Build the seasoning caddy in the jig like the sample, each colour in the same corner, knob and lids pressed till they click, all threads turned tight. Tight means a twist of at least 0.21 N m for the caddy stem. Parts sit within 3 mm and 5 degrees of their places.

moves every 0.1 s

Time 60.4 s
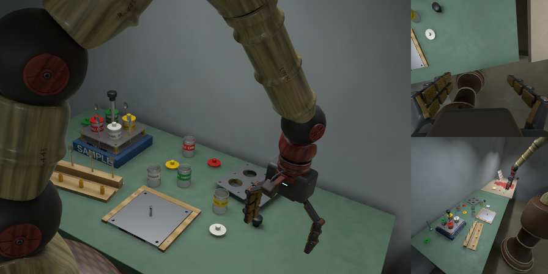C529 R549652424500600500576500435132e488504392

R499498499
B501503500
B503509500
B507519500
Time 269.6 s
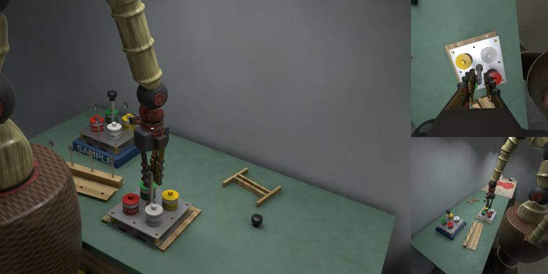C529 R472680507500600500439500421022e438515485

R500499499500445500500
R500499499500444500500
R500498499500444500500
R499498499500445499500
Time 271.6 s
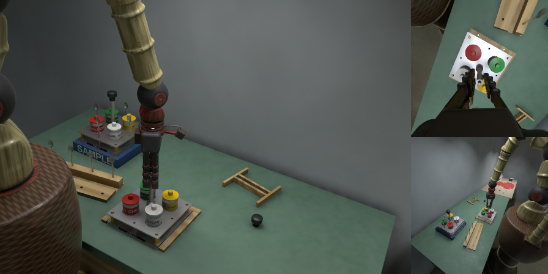C529 R472680507500600500502500600022e438515485

R499498499500498500500
hold
hold
hold
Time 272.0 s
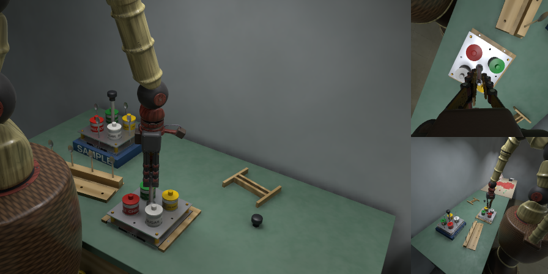C529 R472680508500600500497500600012e438515485

R500498499500522500500
R500498499500543500500
R500498499500555500500
R500498499500555500500
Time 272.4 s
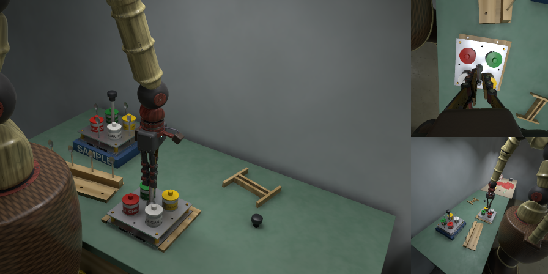C529 R472680508500600500544500590012e438515485

R500498498500556500500
R500498498500556500500
R500498498500556500500
R499498498500555500500
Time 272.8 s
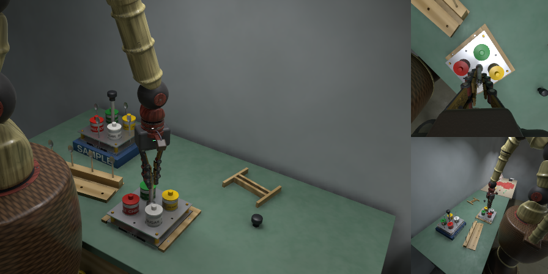C529 R472680507500600500595500532011e438515485

R499498498500555500500
R499498498500556500500
R499498498500556500500
R499498498500556500500
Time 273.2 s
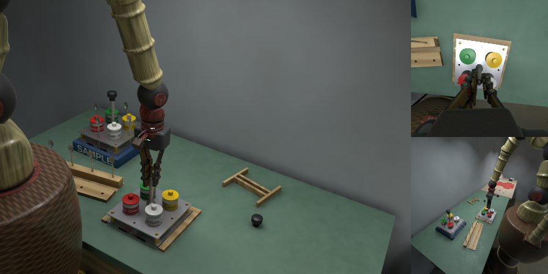C529 R472680507500600500590500456011e438515485

R499498498501555500500
R499498498501555500500
R499498498500556500500
R499498499500556501500
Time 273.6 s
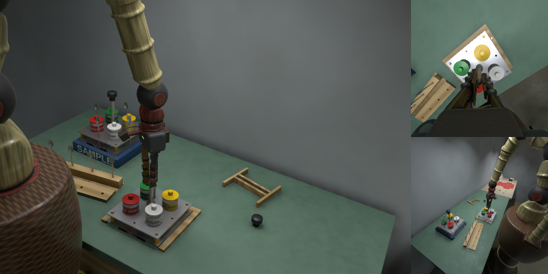C529 R472681507500600500542500409011e438515485

R499498499500556501500
R499498499501556500500
R499498499501557500500
R499498499500556500500
